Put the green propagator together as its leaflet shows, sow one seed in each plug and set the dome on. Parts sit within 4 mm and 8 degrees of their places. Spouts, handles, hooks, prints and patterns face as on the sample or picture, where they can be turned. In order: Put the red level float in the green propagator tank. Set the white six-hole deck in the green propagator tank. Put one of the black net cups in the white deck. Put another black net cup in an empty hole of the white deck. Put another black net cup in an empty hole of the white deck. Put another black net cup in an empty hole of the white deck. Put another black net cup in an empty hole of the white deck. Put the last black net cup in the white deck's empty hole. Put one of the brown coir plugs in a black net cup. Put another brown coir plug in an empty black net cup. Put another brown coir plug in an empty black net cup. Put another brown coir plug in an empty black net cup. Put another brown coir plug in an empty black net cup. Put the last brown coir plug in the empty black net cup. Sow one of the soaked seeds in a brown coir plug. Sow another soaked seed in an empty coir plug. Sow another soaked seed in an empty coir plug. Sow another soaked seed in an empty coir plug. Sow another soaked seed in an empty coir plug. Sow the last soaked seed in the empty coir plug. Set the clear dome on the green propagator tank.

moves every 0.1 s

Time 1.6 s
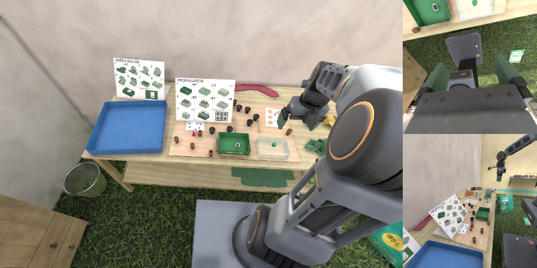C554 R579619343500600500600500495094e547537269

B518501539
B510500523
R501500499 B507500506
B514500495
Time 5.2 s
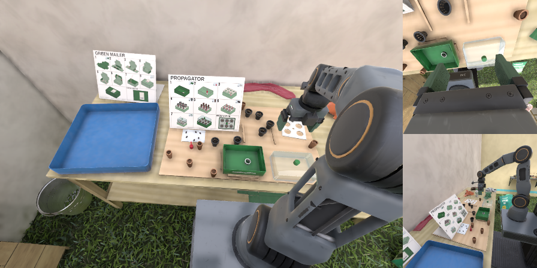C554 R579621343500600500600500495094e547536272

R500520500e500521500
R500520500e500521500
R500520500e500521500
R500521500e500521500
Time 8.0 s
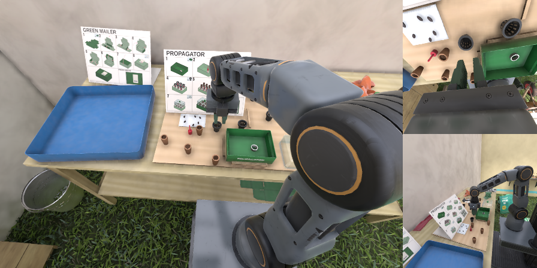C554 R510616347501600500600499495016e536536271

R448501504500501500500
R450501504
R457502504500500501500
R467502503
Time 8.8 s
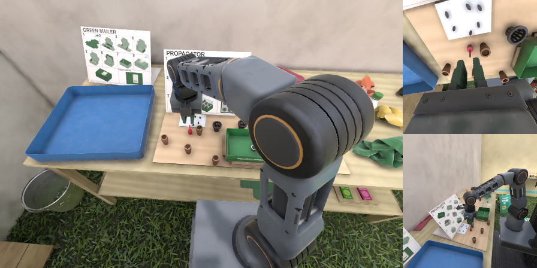C554 R486618349500600500600499494016e527540280

hold
R500500500
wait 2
R501510501500500500497
R501520501
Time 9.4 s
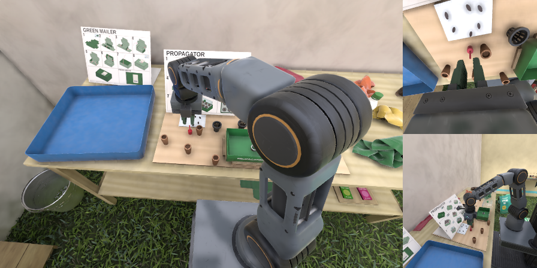C554 R486621349500600500600500494016e527540281

R501524501
R501522500
R500517500
R500511500
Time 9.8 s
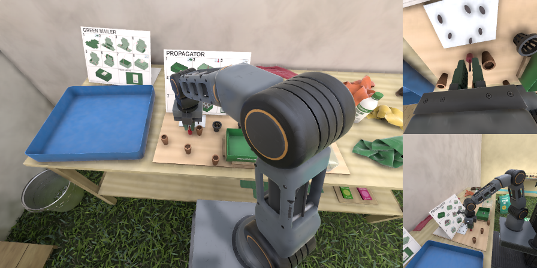C554 R486629349500600499600500494013e525541284

R500505500
hold
R500500500
R500500500500500500497
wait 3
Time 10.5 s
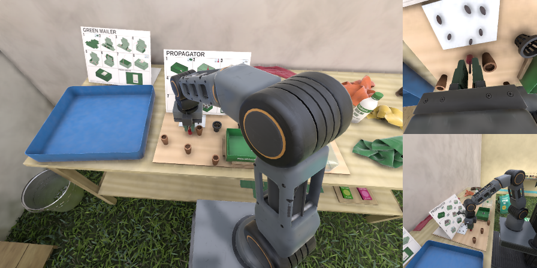C554 R486630350500600500600500494013e525541284

R500500500500500500497
hold
R500500500500500500497
hold
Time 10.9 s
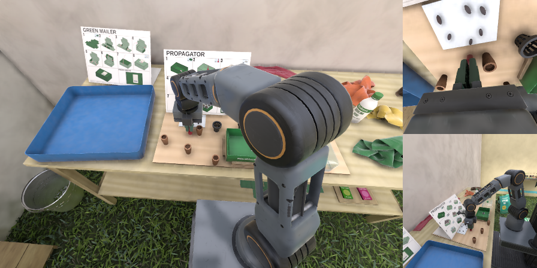C554 R486630350500600500600500494003e525541284

hold
hold
R500495500
R501489500500500500507
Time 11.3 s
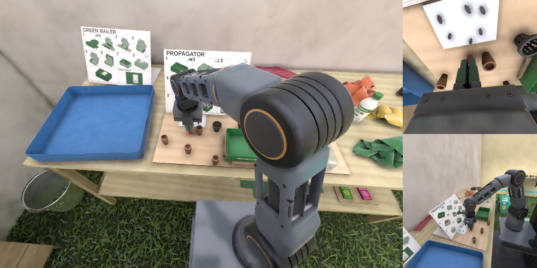C554 R486628349500600500600500494003e525541284

R502480499
R505473498
R516469495
R528470491
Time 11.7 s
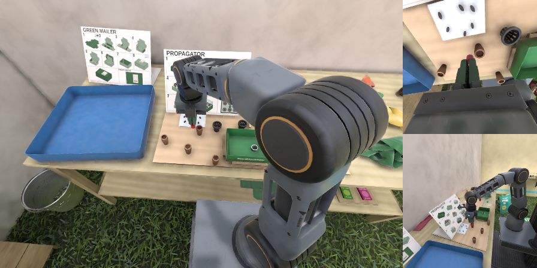C554 R491617348500600500600500494004e529539279

R538477488500500500507
R544486487
R547494486
R547498485
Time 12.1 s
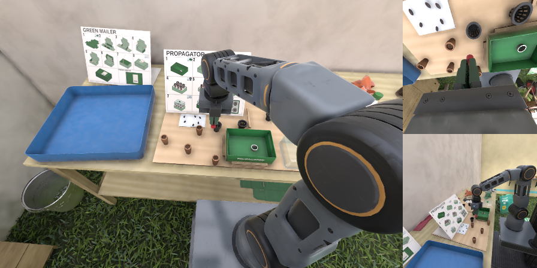C554 R507611343500600500600500494004e537536267

R547500485
R548501485
R547503485
R546505485
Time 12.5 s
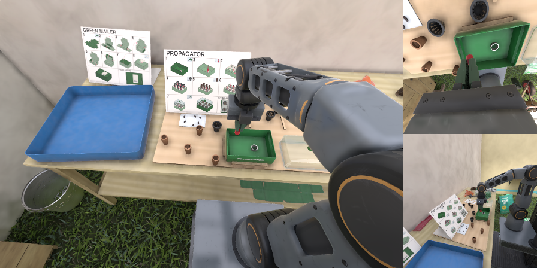C554 R528612336499600500600501494004e540535256

R543510487
R538515489
R528519492
R517521495
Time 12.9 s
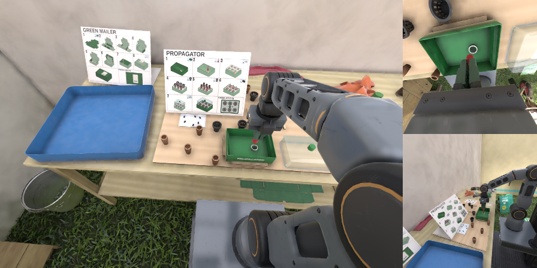C554 R544617331499600500600501494004e540536253

R508519498
R503514499
hold
hold
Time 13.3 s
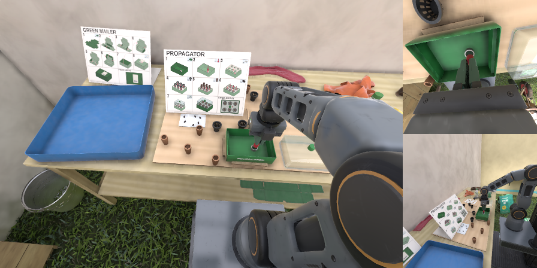C554 R546623331500600500600500494004e540535255

R500500500
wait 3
R500501501
R500503501
R499504500
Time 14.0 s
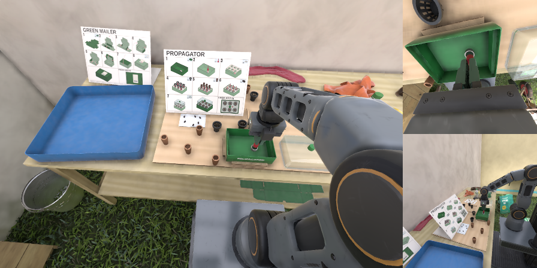C554 R546624331500600500600500494004e540535255

R499505500
R500505500499500500500
R500505500
R500505500
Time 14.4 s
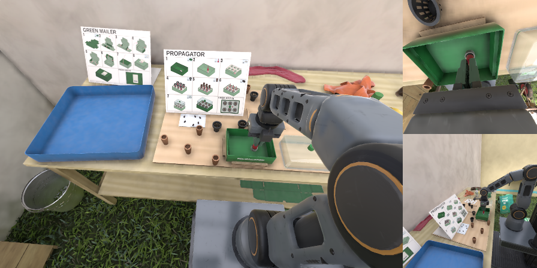C554 R546626331500600499600500494004e540535257

R500505500
R500505500
R500505500
R500504500
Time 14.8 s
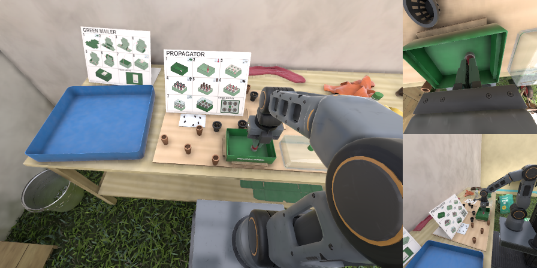C554 R545628331500600499600500494004e540535258

R500504500
R500504500
R500500500
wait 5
R500500500500500500513
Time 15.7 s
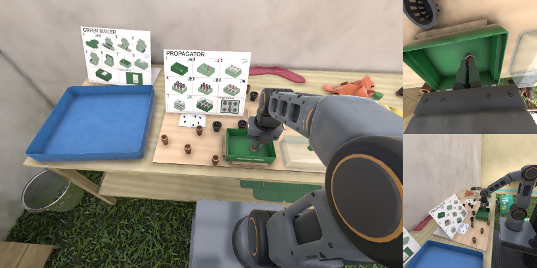C554 R545629331500600499600500494004e540535258

hold
hold
hold
hold
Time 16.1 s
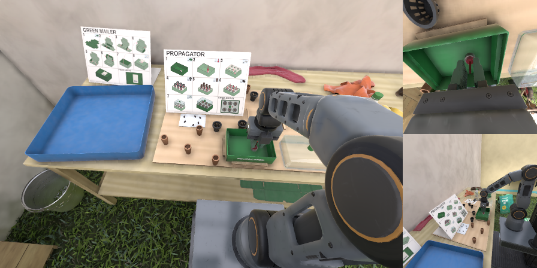C554 R545629331500600499600500494017e540535258

R500494500
R501486501
R506483505501502500500
R514485512500504500506
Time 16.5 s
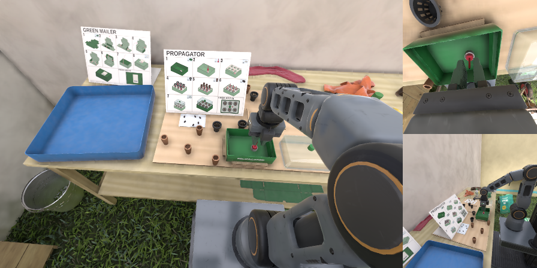C554 R546625331500600499600500494017e540535256

R524490521500507500500
R532494528500510500500
R537497531500511500500
R538499532500511500500
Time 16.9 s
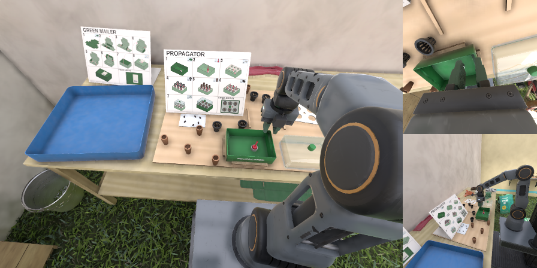C554 R559621343499600499598500480023e542536267

R538500533500511499500
R538501533501512499500
R538501533501512499500
R538500532500511500500
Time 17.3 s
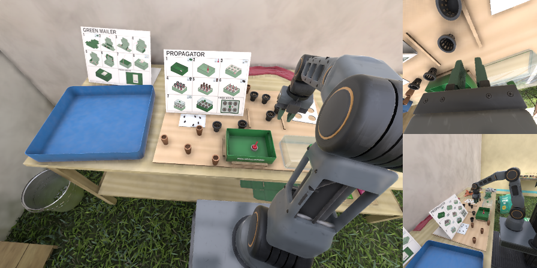C554 R576621357500600499593500463023e549540283

R537500533500511500500
R538501533501511499500
R538501533501511499500
R538501532501512499500
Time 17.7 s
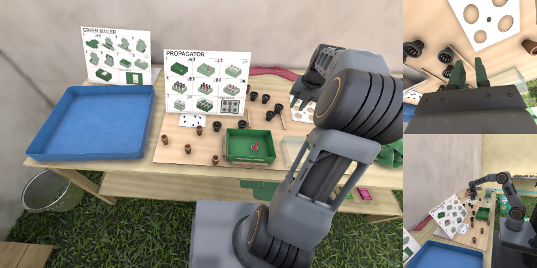C554 R590621369500600499587500450023e558548297

R536501531500511499500
R533502530500510500500
R528505525501509500500
R523506520501507499500
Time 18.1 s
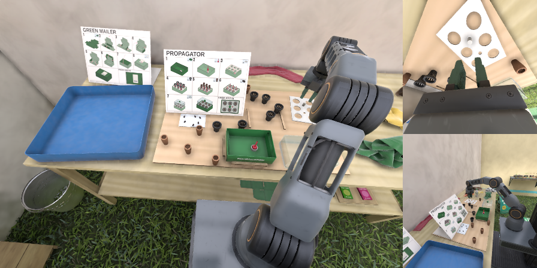C554 R607623383500600499577500436023e567561309

R515507513500504499500
R507509507500502500500
R502506502
hold
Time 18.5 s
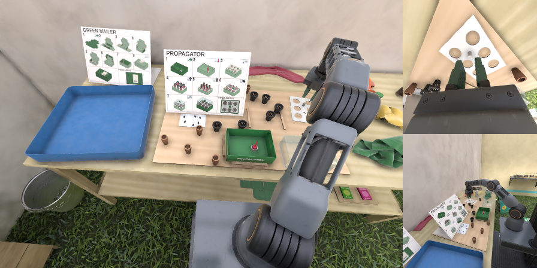C554 R611626387500600500574500432023e570566313

hold
hold
hold
R500509500500500500496
R499518500
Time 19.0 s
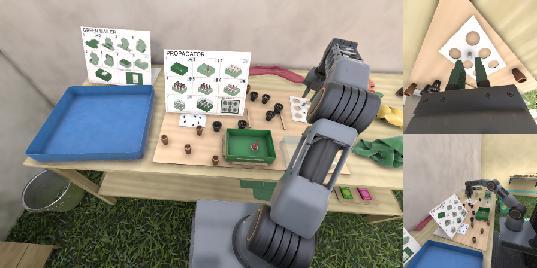C554 R611626387500600500574500433023e570567313

R499522500
R500519500
R500515500
R500510500
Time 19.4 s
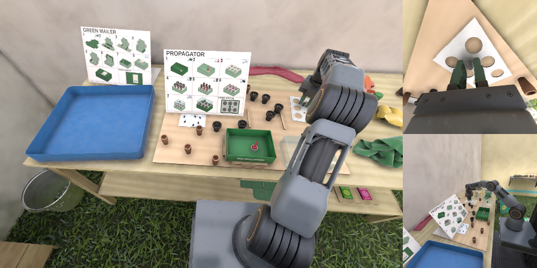C554 R611635387500600500574500433019e571568314

R500505500
hold
hold
R500500500500500500495
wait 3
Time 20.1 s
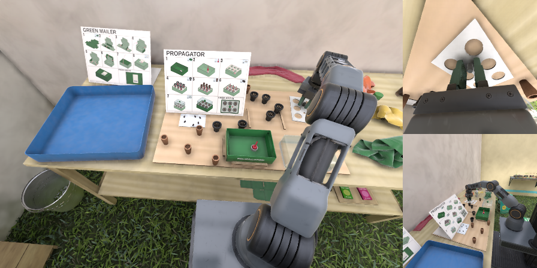C554 R611637387500600500574500433019e571568314

hold
R500499500500500500496
hold
R500500500500500500497
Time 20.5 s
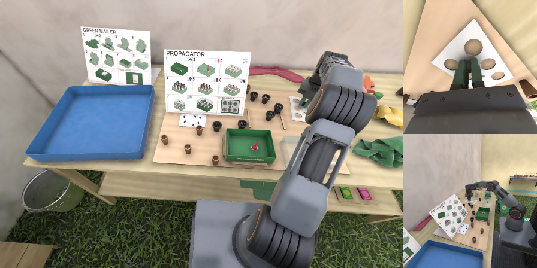C554 R611637387500600500574500433010e571568314

R500500500
hold
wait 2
R500495500
R499489500
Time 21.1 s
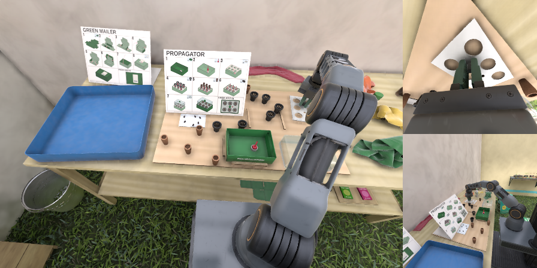C554 R611636387500600500574500433010e571568314

R498479498500498500500
R494472496500496500500
R486469490500491500500
R477473484500486500500
